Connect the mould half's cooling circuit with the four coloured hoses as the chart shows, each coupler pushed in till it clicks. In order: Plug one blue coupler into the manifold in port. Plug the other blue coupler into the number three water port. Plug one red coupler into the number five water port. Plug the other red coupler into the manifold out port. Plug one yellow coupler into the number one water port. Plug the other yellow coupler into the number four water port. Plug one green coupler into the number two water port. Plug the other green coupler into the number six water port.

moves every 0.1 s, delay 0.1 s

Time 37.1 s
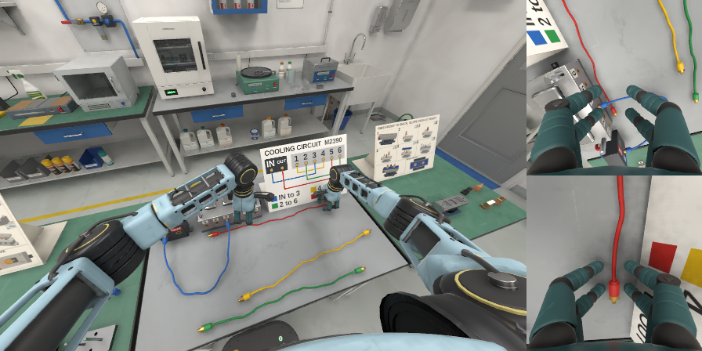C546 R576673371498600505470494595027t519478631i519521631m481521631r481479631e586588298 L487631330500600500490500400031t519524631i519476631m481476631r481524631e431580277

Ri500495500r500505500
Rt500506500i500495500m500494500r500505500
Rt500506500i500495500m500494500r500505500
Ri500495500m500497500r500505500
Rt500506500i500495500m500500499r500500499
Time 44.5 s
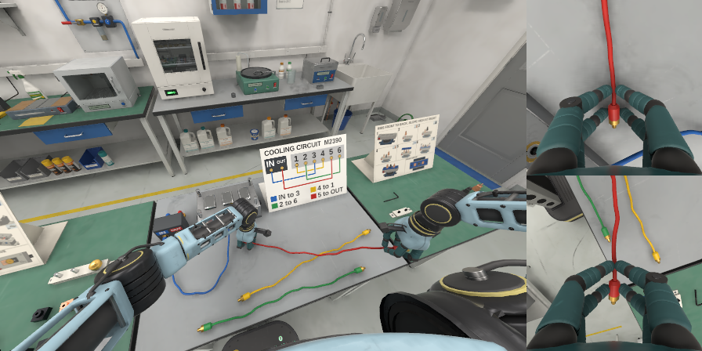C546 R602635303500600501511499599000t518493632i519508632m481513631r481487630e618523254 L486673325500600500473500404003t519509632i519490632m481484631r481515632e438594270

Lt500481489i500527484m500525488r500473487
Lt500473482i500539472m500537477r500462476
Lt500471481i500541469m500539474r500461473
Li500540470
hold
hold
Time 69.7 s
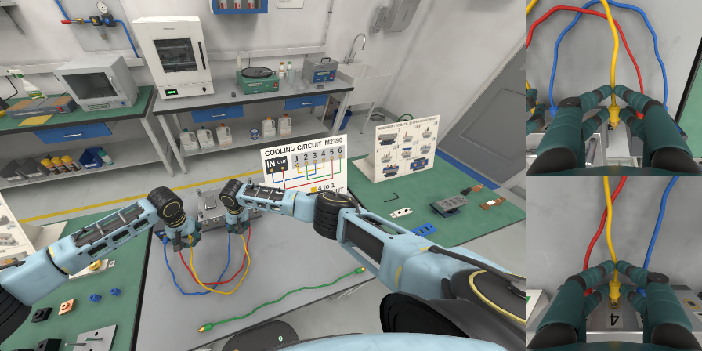C546 R477664336500600500405500470000t519494632i519510631m481513630r481488630e544589303 L436649316500600499404500472001t519507632i519490631m481487630r481513630e394581254

hold
hold
hold
hold
R500500504
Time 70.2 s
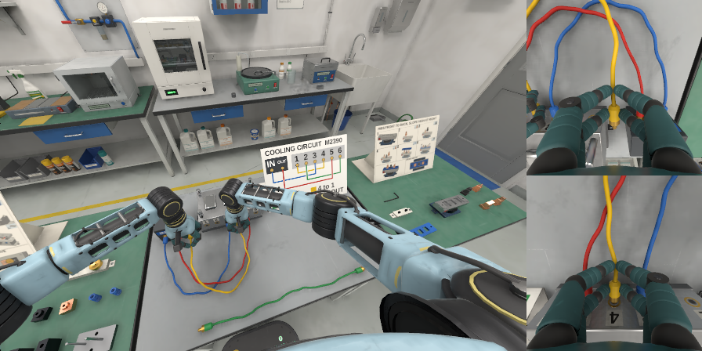C546 R476664337500600500405500470000t519494632i519510631m481514630r481488630e543589304 L436649316501600499404500472001t519507632i519490631m481487630r481513630e394581254

R499500508
R497499512
R497499514
hold
R498500510
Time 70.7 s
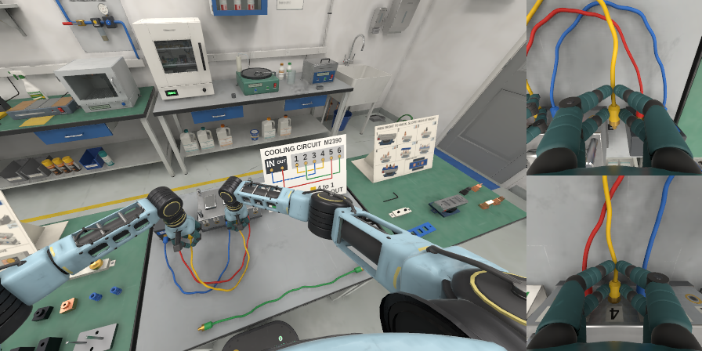C546 R475664340500600499405500470000t519494632i519510631m481513630r481487630e540589305 L436649317500600500404500472001t519507632i519490631m481487630r481513630e394581255

hold
hold
hold
R500501505
R501501502
R501501499
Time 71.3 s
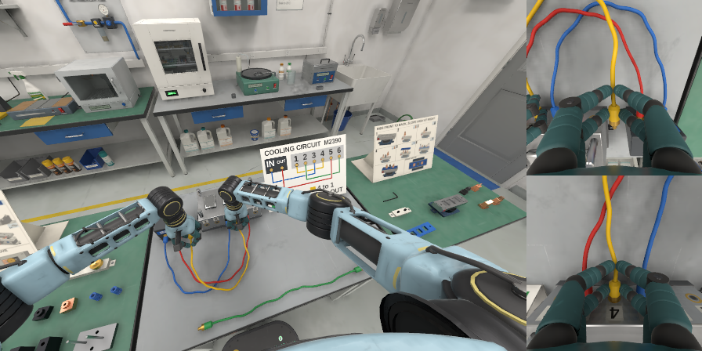C546 R475663340500600499405500470000t519494632i519510631m481513630r481488630e539588305 L436649317500600500404500472001t519507632i519490631m481487630r481513630e394581256

R502501496
hold
hold
hold
R501500497
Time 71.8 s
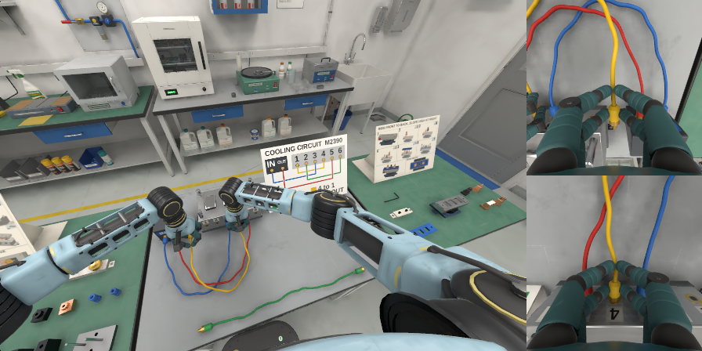C546 R476663338500600500405500470000t519494632i519510631m481513630r481488630e542589303 L436649316500600499404500472001t519507632i519490631m481487630r481513630e394581254

hold
hold
R501500499i500462472m500464476
R501500500t500519488i500471481m500472484r500528484
Rt500500496i500493494m500491495r500508495
Rt500487499i500509499m500506500r500493500
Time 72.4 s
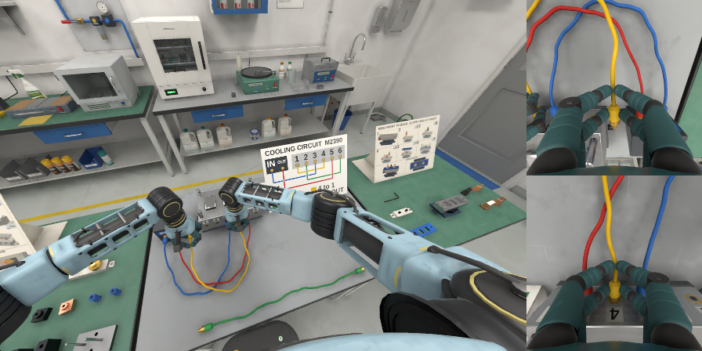C546 R476663338500600500405500470000t519493632i519510631m481514631r481487631e542589303 L436649316500600499404500472001t519507632i519490631m481487630r481513630e394581254

Rt500485500i500512500m500508501r500491501
Rt500485501i500514501m500508501r500491501
Rt500494501i500508501r500494501
R501497499t500499500i500503500m500502500r500498500
R501486499t500502500
